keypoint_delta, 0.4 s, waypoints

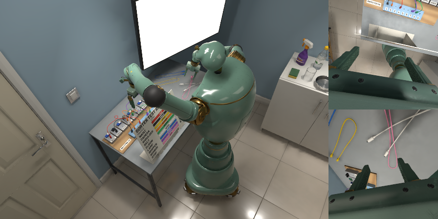R 82 1355 1472, -35 92 -14, 91 30 -29, 66. L -236 988 907, 0 100 0, 58 0 81, 110. Base. Camera 1487, -7 77 64, 100 10 0

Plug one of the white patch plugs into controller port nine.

R523549524474473478441451412 L500500500 B500500500
